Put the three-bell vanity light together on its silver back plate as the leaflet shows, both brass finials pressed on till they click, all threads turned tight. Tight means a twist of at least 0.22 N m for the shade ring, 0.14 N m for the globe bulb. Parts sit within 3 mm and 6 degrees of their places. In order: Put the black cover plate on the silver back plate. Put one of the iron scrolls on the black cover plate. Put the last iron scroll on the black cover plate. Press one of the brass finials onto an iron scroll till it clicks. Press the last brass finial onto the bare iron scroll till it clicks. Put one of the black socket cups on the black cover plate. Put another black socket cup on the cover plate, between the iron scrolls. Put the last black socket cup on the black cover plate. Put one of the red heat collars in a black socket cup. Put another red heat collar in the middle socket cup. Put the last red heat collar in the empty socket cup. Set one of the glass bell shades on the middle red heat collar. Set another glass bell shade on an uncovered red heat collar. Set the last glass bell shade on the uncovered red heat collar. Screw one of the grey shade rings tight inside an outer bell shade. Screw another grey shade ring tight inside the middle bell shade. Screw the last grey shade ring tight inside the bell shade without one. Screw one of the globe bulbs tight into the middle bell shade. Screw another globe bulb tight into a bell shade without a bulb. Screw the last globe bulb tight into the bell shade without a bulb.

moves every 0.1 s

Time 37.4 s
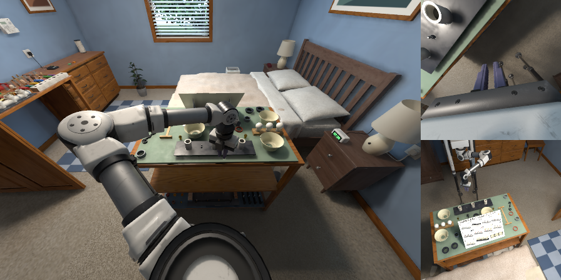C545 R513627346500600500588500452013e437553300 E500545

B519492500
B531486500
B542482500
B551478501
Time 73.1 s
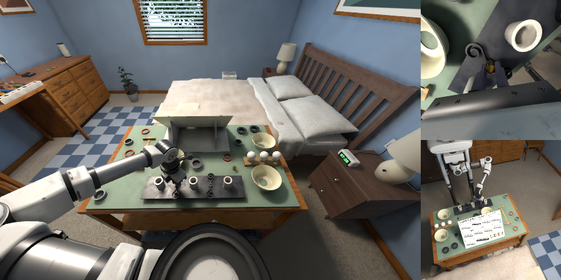C545 R461651323499600500578501437019e413563254 E500545

R500506500
R500508500
R500509500
hold
hold
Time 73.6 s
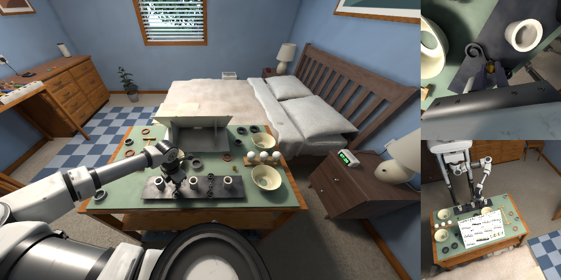C545 R461652323499600500578501437019e413564255 E500545

R500501501
hold
hold
hold
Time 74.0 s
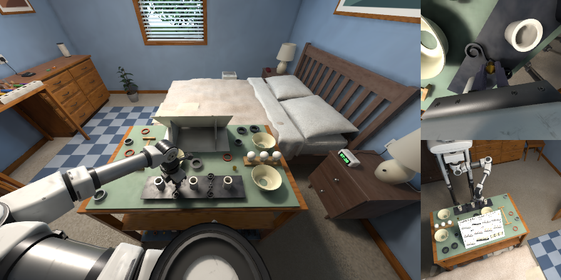C545 R461651323499600500578501437019e413563254 E500545

R500500500
hold
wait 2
R500500500500500500521
hold
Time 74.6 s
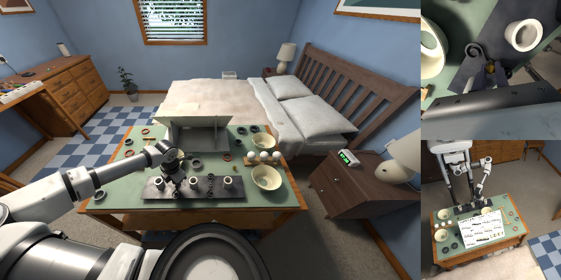C545 R461651323499600500578501437019e413563254 E500545

hold
hold
hold
hold
R500497500
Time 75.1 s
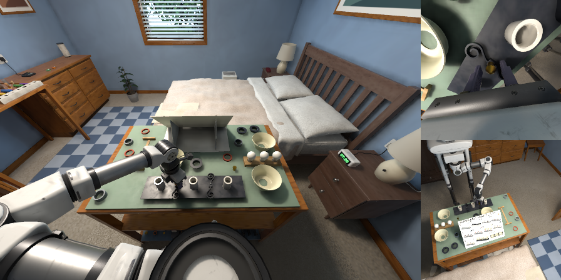C545 R461651323499600500578501437040e413563254 E500545

R500485500
R504472502
R519463508
R537463514
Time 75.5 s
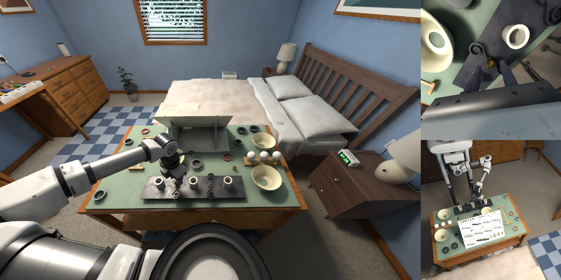C545 R464642324499600500578501437040e414558255 E500545

R551472519
R558484521
R562493522500500499500
R562496523500500499500
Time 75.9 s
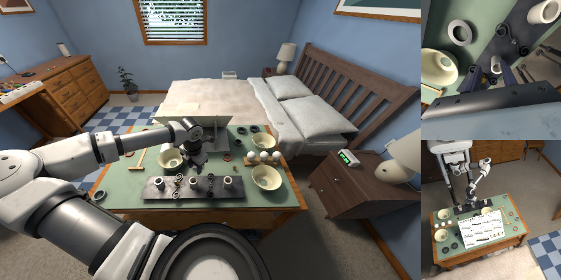C545 R486634333499600500578501437040e421554276 E500545

R562499523
R562502522
R562506522
R560510522
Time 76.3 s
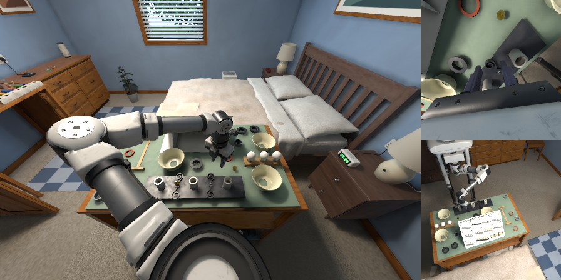C545 R511634342499600499578500437040e436555300 E500545

R556519521
R549527518
R533531512
R517528506
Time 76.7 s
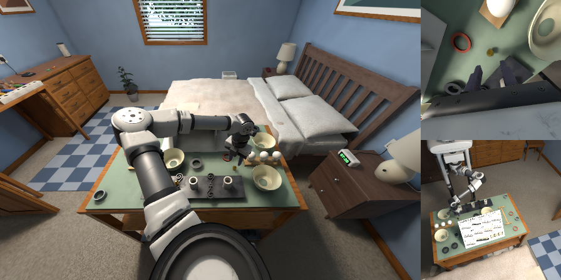C545 R531644349499600499578500437040e452561316 E500545

R505517502501500499500
hold
hold
hold
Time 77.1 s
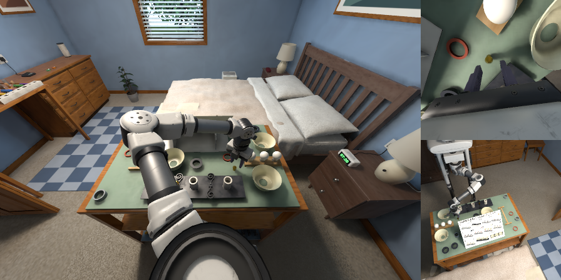C545 R532648350500600500578500437040e453564317 E500545

R498506502
R496512504
R497517503
R499519501
